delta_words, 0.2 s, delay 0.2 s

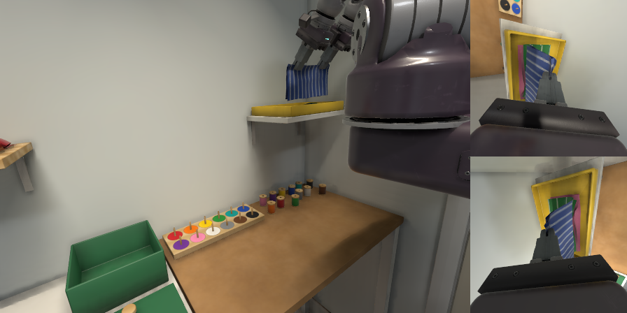R 326 -103 849, -35 77 53, 44 63 -63, 2. L 214 -97 771, -35 78 52, -43 -63 65, 3. Base. Camera 1246, -2 25 97, 100 7 0

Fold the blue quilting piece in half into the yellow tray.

R left 34 down 10 away 59 tipaway 1 open 2 L left 36 down 10 away 60 tipaway 1 tipleft 1 open 2 B500500500
